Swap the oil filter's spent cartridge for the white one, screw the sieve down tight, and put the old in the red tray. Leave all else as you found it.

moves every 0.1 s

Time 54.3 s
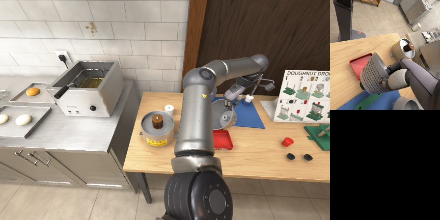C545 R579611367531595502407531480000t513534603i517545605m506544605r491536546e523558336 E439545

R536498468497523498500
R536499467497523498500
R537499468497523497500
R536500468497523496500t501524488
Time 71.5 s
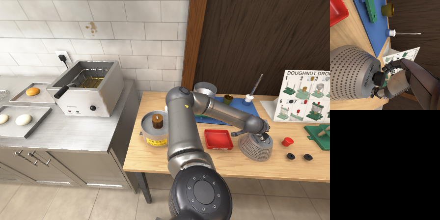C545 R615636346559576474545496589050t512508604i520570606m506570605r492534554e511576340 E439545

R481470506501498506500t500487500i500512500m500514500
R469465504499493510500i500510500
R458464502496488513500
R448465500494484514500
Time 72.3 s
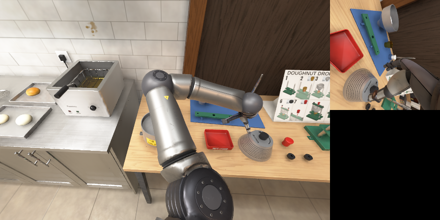C545 R584616349543588481515514598076t512495604i520584606m506584605r492534555e494558334 E439545

R435486506495479514500
R434490508495479514500
R434493509496478513500
R434495511496478513500
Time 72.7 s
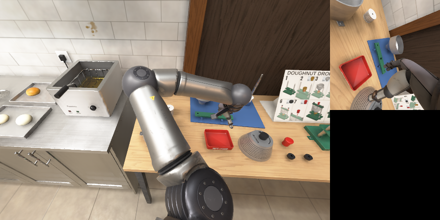C545 R563613352534593485489519598076t512495604i520584606m506584605r492534555e483552328 E439545

R434496511497478513500
R435497511497478513500
R435497511498478513500
R435498511499478512500
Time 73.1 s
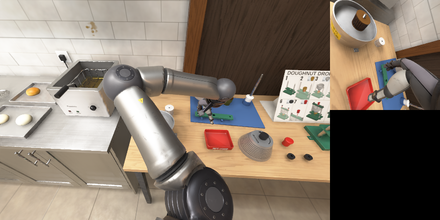C545 R541612356523597489463519591076t512495604i520584606m506584605r492534555e475547320 E439545

R435498512500478512500
R435498512500478512500
R435499511501478511500
R435500511501478511500
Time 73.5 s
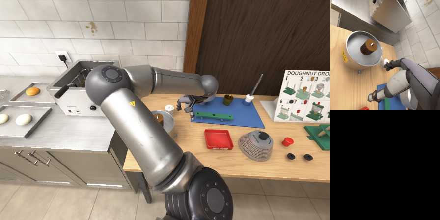C545 R520612360513599494440513579076t512495604i520584606m506584605r492534555e470544313 E439545

R435502511502478511500e488498486
R435505511503482511500
R437510511504486510500
R446520509503492507500
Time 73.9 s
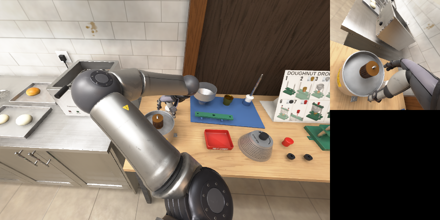C545 R499615365502600499424503565076t512495604i520584606m506584605r492534555e466543308 E439545

R457529507t500504500i500498500m500497500
R473536504t500513500i500490500m500489500
R487537502t500513500i500490500m500488500
R496532500t500512500i500491499m500488500
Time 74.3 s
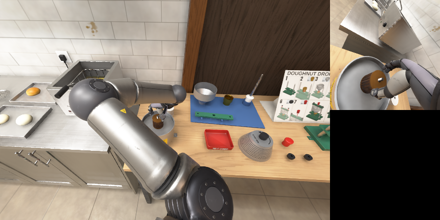C545 R490625366501600499423501564058t513505604i520576606m506575605r492534555e463548308 E439545

R500523499t500505500i500491500m500495500
R500514499t500501500i500496500m500495500
Rt500499500i500495500m500496500
Rt500506500i500499500m500497500
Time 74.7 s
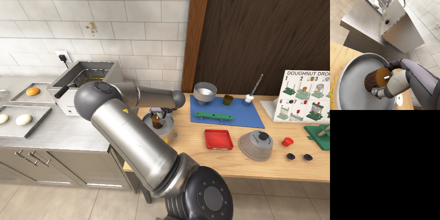C545 R490631367500600500423500564050t513506604i520568606m506568606r492534555e463551310 E439545

Rt500513499i500497499m500496499r500500498
Rt501520498i500495499m500495498
Rt501518498m500494498r500500497
R500496499t501518498i499492500m500491499
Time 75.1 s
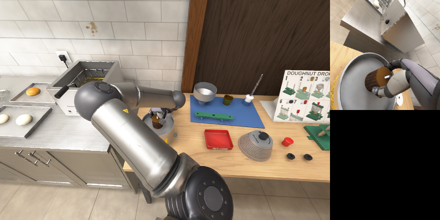C545 R490631366500600500423500564047t513509604i520568605m506569605r492534553e463551310 E439545

R499487499r500500498
R499476499r500500498
R499464499i499492499m499491498r500500498e499485488
R499458499e499483486
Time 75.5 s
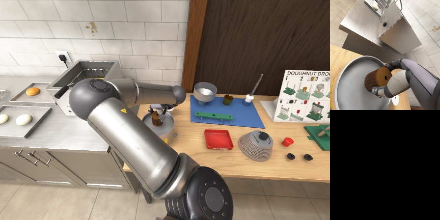C545 R490624366500600500423500564046t513509605i520568606m505568606r492534551e463548308 E439545

R500456499t500518498i499493499r500500498e500483486
R505460501
R515466504
R530474508r500501498
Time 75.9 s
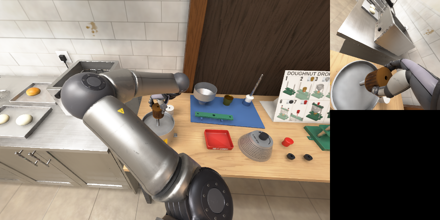C545 R491612367500600500423500564046t513509605i520568605m505568605r492534549e464543305 E439545

R547483513500499500500
R560492516
R566501518500498500500
R566512518r500501499
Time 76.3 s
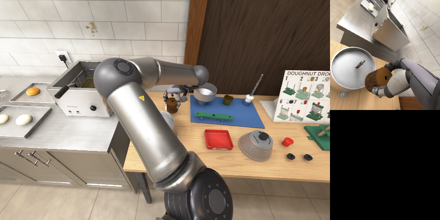C545 R511609373500600500422500562046t513509605i520568605m505568605r492535547e474541315 E439545

R561525516
R551539514500499500500
R539552510500498500500
R525560506
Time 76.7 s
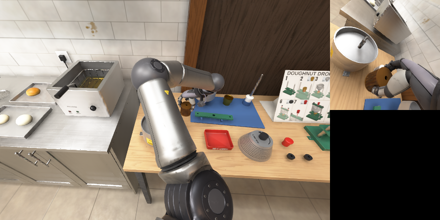C545 R527622377500600499421500561046t513509605i520568605m505568605r492536547e490547328 E439545

R514563503
R505558500501499500500
R501550499
R500538498501499499500
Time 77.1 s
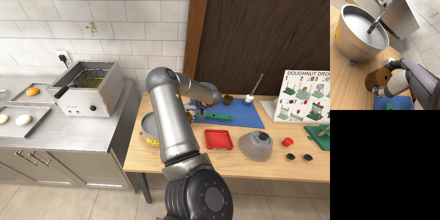C545 R529641378499600500420500560046t513509605i520568605m505568605r492536547e497556334 E439545

R500527499
R500516499500499500500
Rt499517497m501492498
hold
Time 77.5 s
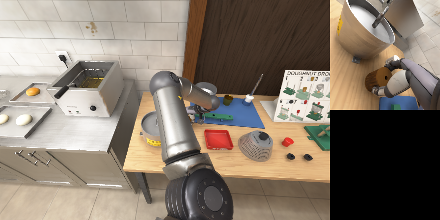C545 R529647378500600500419500559047t512509604i520568605m505569605r492536547e499560336 E439545

hold
hold
hold
Rt502516498
R500499499
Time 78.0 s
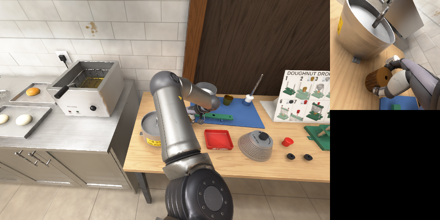C545 R529647378500600499419500559047t511509604i520568605m506569605r492536547e499560336 E439545

hold
hold
R500506498
R500512498
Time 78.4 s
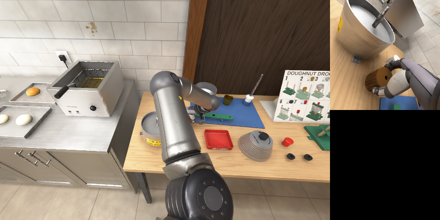C545 R530647378500600499419500559047t512509604i520568605m506569605r492536547e500560336 E439545

R500515499
R500513499t501512499i499495500m500494499
R500509499t500504500i500498500m500498500
R500505499t500499500i500501500m500501500
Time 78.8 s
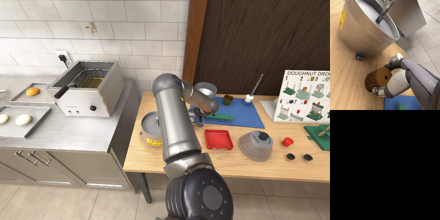C545 R530652378499600499419500559047t512509604i520568606m506569605r492536547e501562337 E439545

Rt500498500i500502500m500502500
Rt500497500i500504500m500503500
Rt500496500i500504500m500504500
Rt500494500i500506500m500506500r500499504
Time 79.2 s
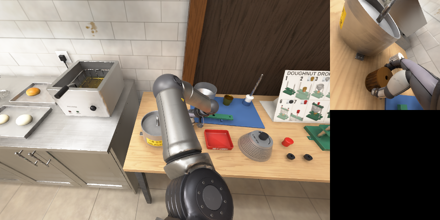C545 R530653378500600499419500559053t512506604i520571606m506571605r492536547e501563337 E439545

Rt501496500r500498505
Rr500498506
R499494499t501494500i500507500m500507500r500499505
R499485499t500493500i500508500m500507500r500500504
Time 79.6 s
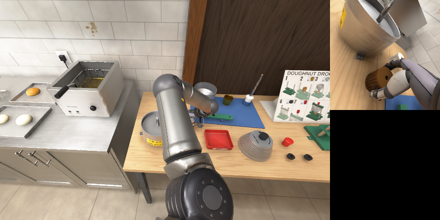C545 R530652378500600499419500559065t513501604i520578606m506578606r492534553e501563337 E439545

R496474503500498500500
R491464509500496499500
R481464520500494500500
R471471533500494500500
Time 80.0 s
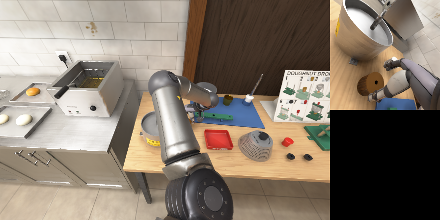C545 R527643381500600500417500556076t512495604i520584606m506583605r492534555e498559336 E439545

R463482541500494500500
R461490545500494500500
R462495543501493500500
R466497539501493500500
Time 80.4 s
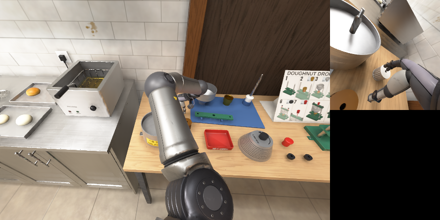C545 R516638395500600499414501550076t512495604i520584606m506583605r492534555e496561335 E439545

R471498532501493500500
R477498526501494500500
R482499519501495500500
R488499513501495500500
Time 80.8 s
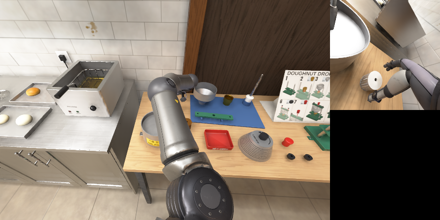C545 R507638404500600500410500544076t512495604i520584606m506583605r492534555e498566337 E439545

R493499507
hold
hold
hold
hold
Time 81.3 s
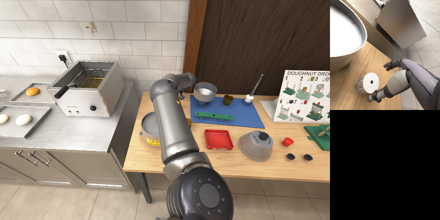C545 R505638407500600500409500541076t512495604i520584606m506583605r492534555e499567337 E439545

R500510499
R501521498t500505500i500497500m499496500
R501531498t500513500i500489500m499488500
R501533499i500489500
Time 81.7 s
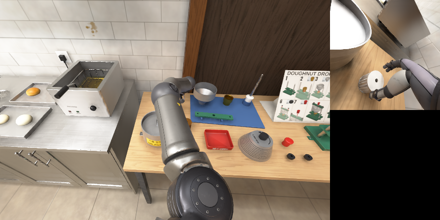C545 R506645406500600500409500541061t512503605i520577606m505576606r492534555e500571338 E439545

R500529499t500511500i500490500m500488500
R500521499t500505500i500491500m500495500
R499512498t500499500i500497500m500495500
Rt500501500i500502500m500499500
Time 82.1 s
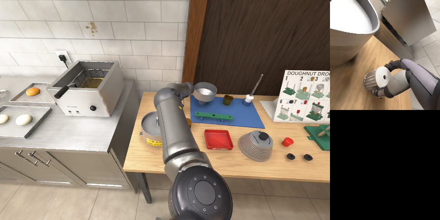C545 R506652406500600500409500541050t512507604i520570606m505569606r492534555e501576339 E439545

Rt501508500i500500499m500497500
R500500499t501516499i499496500m500496499r500500497
Rt501518498i499493499m500493498
Rm500492498
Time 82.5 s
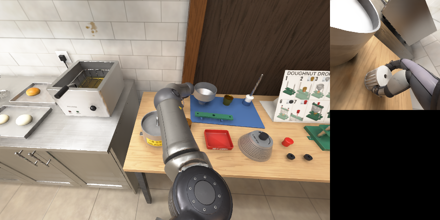C545 R506652406500600500409500541047t513510605i520571605m505569605r492534553e501576339 E439545

R500494499500499500500t500516498i500491499m500490498r500500498
R500483499500498500500r500500498
R500467499500495500500r500500498
R499450498500490500500i499492500r500500498
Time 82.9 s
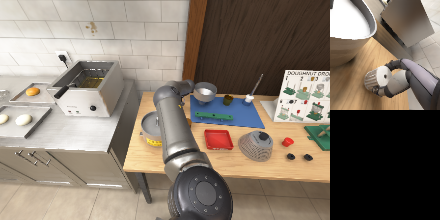C545 R506647406500600500408500538046t512510605i520570605m505569605r492534550e501574338 E439545

R499438497500486500500
R498431496500484500500t501516498r500500498
R497429490500483500500
R493431480500483500500
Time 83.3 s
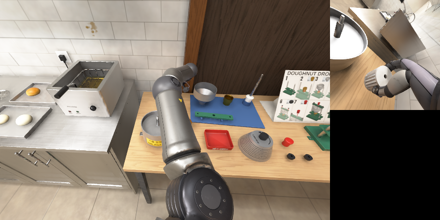C545 R505625405500600500402500521046t512510605i520570606m505569605r492534548e501564337 E439545

R488440466500483500500r500501499
R482453453499483500500
R478468442499483500500
R475482437499483500500
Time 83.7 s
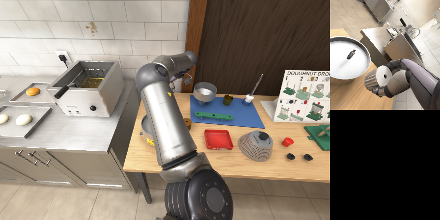C545 R501611393500600500400500505046t512510605i520570606m505569605r492535548e491552331 E439545

R476493437500483500500r500501499e460475468
R478498441500484500500
R481501449499486500500
R485503458499491500500
